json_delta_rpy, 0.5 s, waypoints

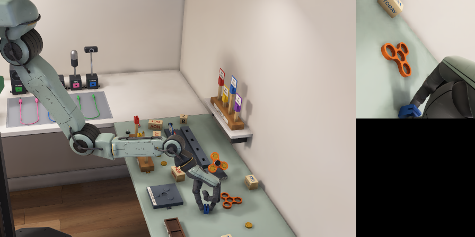R 735 -269 807, 0 -39 -92, 98 -18 8, 5, tips 19 37 149, 21 72 151, 8 52 89, -13 48 80. Base. Camera 388 -1562 1945, 14 85 -50, 99 -13 6

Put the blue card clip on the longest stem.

{"arm": {"position": {"x": 0.1, "y": -0.1, "z": 21.0}, "grip": 0.00, "thumb": {"thumb_x": 2.7, "thumb_y": 23.2, "thumb_z": -8.0}, "index": {"index_x": 4.3, "index_y": -21.6, "index_z": -9.0}, "middle": {"middle_x": 0.0, "middle_y": 0.1, "middle_z": -7.5}, "ring": {"ring_x": 0.0, "ring_y": 0.3, "ring_z": -6.6}}, "base": {"forward": 0.2, "left": 0.0, "turn_left": 0.0}}
